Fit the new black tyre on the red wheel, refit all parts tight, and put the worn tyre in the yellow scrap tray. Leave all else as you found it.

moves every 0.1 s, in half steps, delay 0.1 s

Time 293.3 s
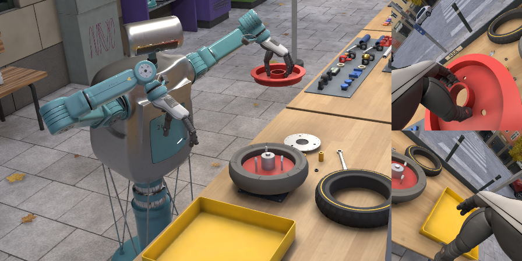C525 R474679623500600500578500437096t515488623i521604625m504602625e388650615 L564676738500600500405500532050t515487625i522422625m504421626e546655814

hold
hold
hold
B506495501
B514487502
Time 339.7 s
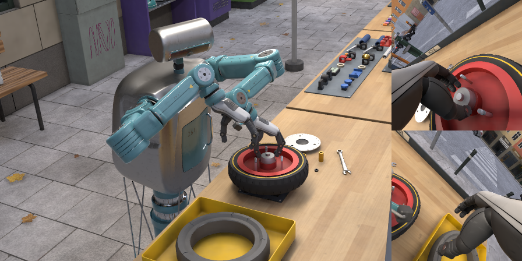C525 R518679610500600500588500453075t515502624i521592625m504592625e441659583 L544709653500600501400500496045t515484625i521426625m504424625e552654715

L500430500t500490499e482448508
L500456500t500499501i500501501m500503501e486464508
L500480500t500498500i500501500m500501500e491478504
Lt501487497i500509498m500505499
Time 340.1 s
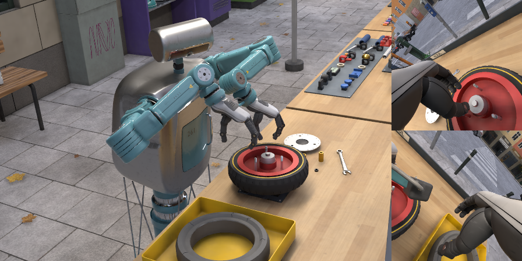C525 R518679610500600500588500453075t515502624i521592625m504592625e441660583 L544696653500600501400500496034t515477624i521429625m504428625e549645717

Lt500501500i500499500m500501500
Lt499504501
B498500500
B490499505
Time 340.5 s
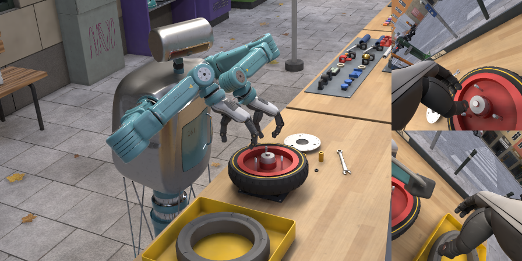C525 R518679610500600500588500453075t515502624i521592625m504592625e441659584 L544696653500600502400500496032t515476624i521429625m504429625e549645717

Lt500501500 B476496513
B462494521
L495496502 B456493524
B459494522
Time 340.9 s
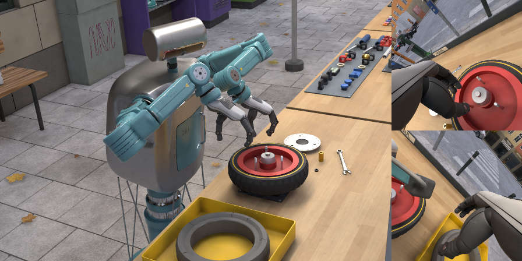C525 R511679618500600500590500457075t515502624i521592625m504592625e434659588 L535696661500600502400500491034t515478624i521428625m504429625e535645727

B471496516
B488498507
hold
hold
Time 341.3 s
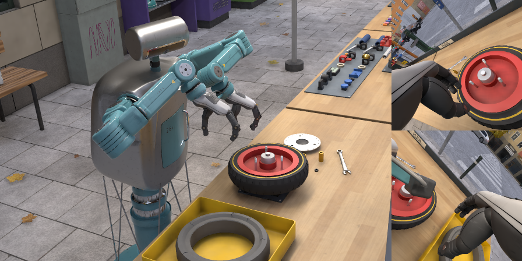C525 R505678624500600500592500460075t515502624i521592625m504592625e431659590 L527696668500600501401500487034t515478624i521428625m504429625e528645732

hold
hold
hold
hold
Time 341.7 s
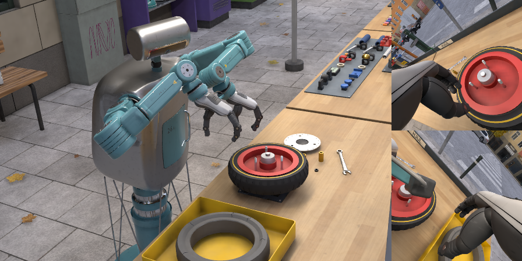C525 R505679623500600500592500460075t515502624i521592625m504592625e431659590 L528696667500600501401500487034t515478624i521428625m504429625e528645732

hold
hold
L504506509500506500500
L510512519500514500500
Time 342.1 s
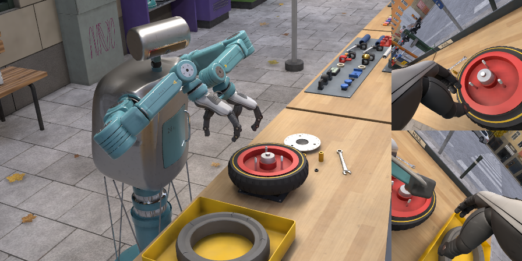C525 R505679623500600500592500460075t515502624i521592625m504592625e431659590 L528696668500600501401500488034t515478624i521428625m504429625e529645733

L518524537500526500500
L527534554500538500500
L536544572499550502500
L541552587499558502500e560530636
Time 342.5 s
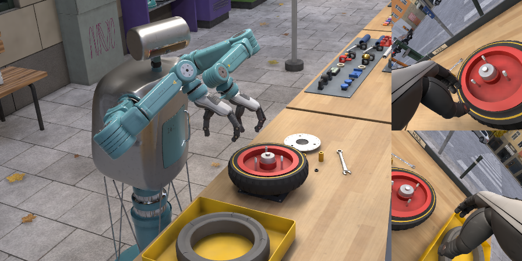C525 R505679623500600500592500460075t515502624i521592625m504592625e431659590 L533702677500600501401500511034t515478624i521428625m504429625e539648749

Re498500499 L543558592500562500500e548538652
L541556591500562500500e532546657
L540554588499560502500e513552658
L538552580499556502500
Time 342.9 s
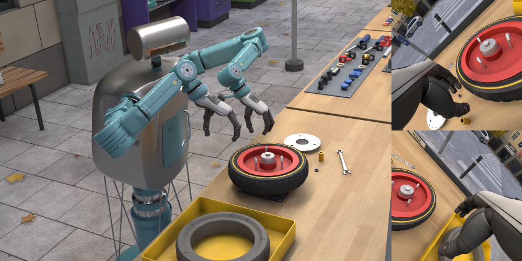C525 R505679623500600500592500460075t515502624i521592625m504592625e431660590 L542714696500600500415500553034t515478624i521428625m504429625e547658781

L531552560500542500500
L520552538500526500500
L508544518500512500500
L503534506500504500500
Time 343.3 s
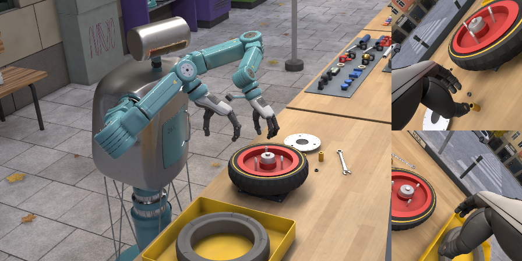C525 R505679623500600500592500460075t515502624i521592625m504592625e431660590 L547725707500600500433500574034t515478624i521428625m504429625e545667797

L502518501
hold
hold
L500512500
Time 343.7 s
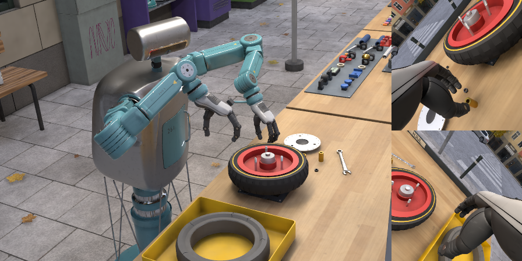C525 R505679623500600500592500460075t515502624i521592625m504592625e431660590 L548728707500600500434500575034t515478624i521428625m504429625e545668797

L500526500
L500534500
L503534499
L502532501e501512494
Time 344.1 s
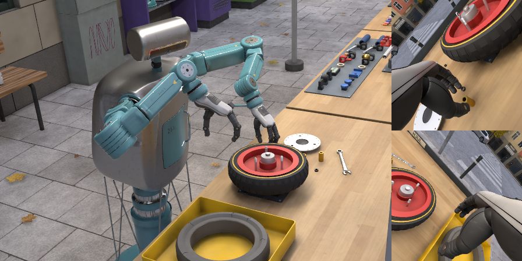C525 R505679623500600500592500460075t515502624i521592625m504592625e431660590 L548734707500600500434500575034t515478624i521428625m504429625e546672797

L500526500
L498514499
L500506500
hold
